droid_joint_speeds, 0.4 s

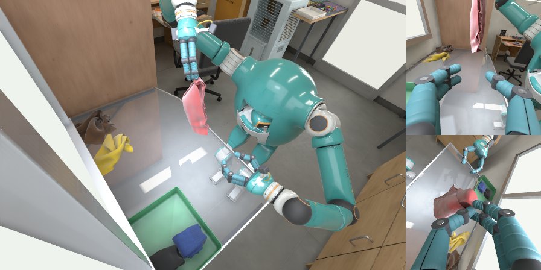R joints 144 83 -65 101 128 -81 24, 457 -121 1229, 29 58 -76, 68 44 59, 0, tips 0 -5 144, 12 6 146, -12 -1 145. L joints 57 60 -7 110 -50 66 -137, 462 102 1028, -6 -98 -20, -100 5 4, 44, tips 0 31 146, 12 -30 146, -12 -30 146. Torso joints 377. Base. Camera 814 228 1574, -50 -38 -78, -71 69 12

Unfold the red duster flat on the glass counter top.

[-0.07, -0.01, 0.09, -0.09, 0.05, -0.11, -0.50, 1.00, 0.000, 0.000, 0.000, 0.000, 0.000, 0.000, 0.000, 0.000, 0.000, -0.08, -0.15, 0.05, 0.02, 0.00, -0.11, -0.13, 0.65, 0.000, 0.000, 0.000, 0.000, 0.000, 0.000, 0.000, 0.000, 0.000, 0.000, 0.000, 0.000, 0.000]
